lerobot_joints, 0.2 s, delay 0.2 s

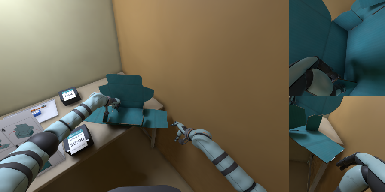R joints 5 33 -22 105 39 -51 48, 443 -201 805, 12 35 -93, 99 2 14, 81, tips 12 -8 104, 18 86 105, 3 87 105. L joints 49 30 -40 59 72 -51 -20, 626 172 844, 21 12 -97, -63 77 -4, 0, tips 12 -32 104, 17 -41 105, 2 -42 104. Torso joints 306. Base. Head -2 40. Camera 106 -5 1441, 73 -3 -69, -3 -100 0
{"right_j1.pos": 5.0, "right_j2.pos": 32.9, "right_j3.pos": -21.9, "right_j4.pos": 104.7, "right_j5.pos": 38.6, "right_j6.pos": -50.9, "right_j7.pos": 47.9, "right_grip.pos": 100, "right_thumb_x.pos": 12.4, "right_thumb_y.pos": -8.3, "right_thumb_z.pos": 103.9, "right_index_x.pos": 18.1, "right_index_y.pos": 86.2, "right_index_z.pos": 105.3, "right_middle_x.pos": 3.5, "right_middle_y.pos": 86.7, "right_middle_z.pos": 105.4, "left_j1.pos": 49.3, "left_j2.pos": 30.1, "left_j3.pos": -40.3, "left_j4.pos": 59.0, "left_j5.pos": 72.4, "left_j6.pos": -50.7, "left_j7.pos": -19.5, "left_grip.pos": 0, "left_thumb_x.pos": 11.7, "left_thumb_y.pos": -31.9, "left_thumb_z.pos": 103.6, "left_index_x.pos": 17.5, "left_index_y.pos": -40.5, "left_index_z.pos": 104.8, "left_middle_x.pos": 1.9, "left_middle_y.pos": -41.6, "left_middle_z.pos": 103.8, "t1.pos": 306.1, "forward.pos": 0.0, "left.pos": 0.0, "turn_left.pos": 0.0, "pan.pos": -1.9, "tilt.pos": 39.8}

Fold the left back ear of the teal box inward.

{"right_j1.pos": 5.4, "right_j2.pos": 32.3, "right_j3.pos": -22.2, "right_j4.pos": 102.9, "right_j5.pos": 37.8, "right_j6.pos": -49.7, "right_j7.pos": 47.3, "right_grip.pos": 100, "right_thumb_x.pos": 12.4, "right_thumb_y.pos": -8.7, "right_thumb_z.pos": 104.6, "right_index_x.pos": 18.2, "right_index_y.pos": 86.3, "right_index_z.pos": 105.4, "right_middle_x.pos": 3.9, "right_middle_y.pos": 85.9, "right_middle_z.pos": 104.7, "left_j1.pos": 49.2, "left_j2.pos": 29.2, "left_j3.pos": -40.5, "left_j4.pos": 56.6, "left_j5.pos": 72.9, "left_j6.pos": -49.7, "left_j7.pos": -21.7, "left_grip.pos": 0, "left_thumb_x.pos": 16.9, "left_thumb_y.pos": -62.2, "left_thumb_z.pos": 86.6, "left_index_x.pos": 15.5, "left_index_y.pos": -20.0, "left_index_z.pos": 92.2, "left_middle_x.pos": 4.6, "left_middle_y.pos": -31.5, "left_middle_z.pos": 98.0, "t1.pos": 305.5, "forward.pos": 0.0, "left.pos": 0.0, "turn_left.pos": 0.0, "pan.pos": -2.0, "tilt.pos": 39.9}
